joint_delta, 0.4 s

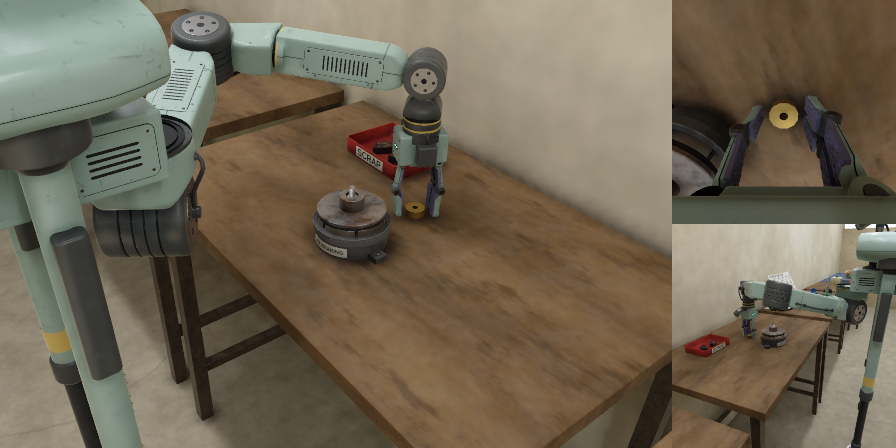R joints -56 105 92 104 76 84 -111, 718 29 785, 0 0 -100, 90 -44 0, 52. Torso joints 546. Base. Camera 6 -694 1404, 50 67 -55, 81 -59 0

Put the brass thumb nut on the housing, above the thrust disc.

R500498503501503497499460 B500500500
